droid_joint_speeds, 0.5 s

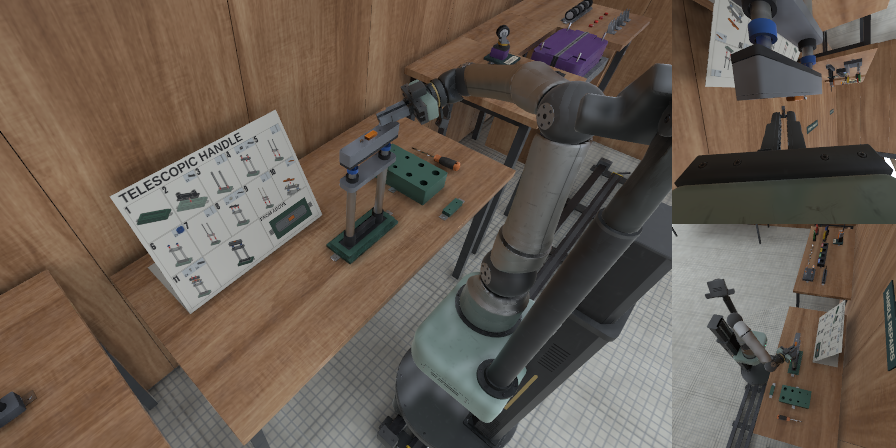R joints 38 1 3 115 71 87 64, 459 -39 1084, 47 82 -31, -87 50 0, 8. Torso joints 344. Base. Camera -46 653 1633, 46 -49 -74, -72 -69 0

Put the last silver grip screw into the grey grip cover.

[0.00, 0.01, 0.00, 0.04, 0.00, -0.02, -0.05, 1.00, 0.000, 0.000, 0.000, 0.000]
